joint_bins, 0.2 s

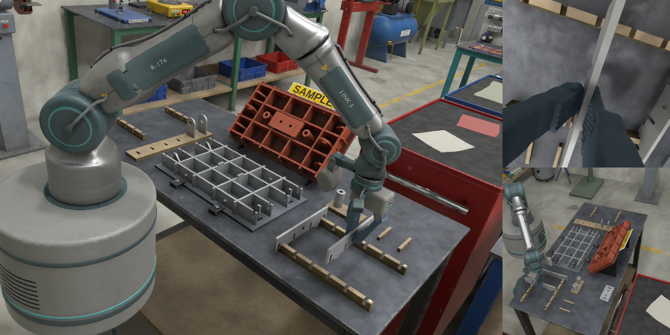R joints 62 46 89 0 44 -48, 317 -548 80, 0 0 -100, 25 97 0, 6. Torso joints 255. Base. Camera -545 -656 692, 80 36 -49, 47 -88 12

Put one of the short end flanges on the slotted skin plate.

121 111 141 128 132 135 0 128 128 128 128
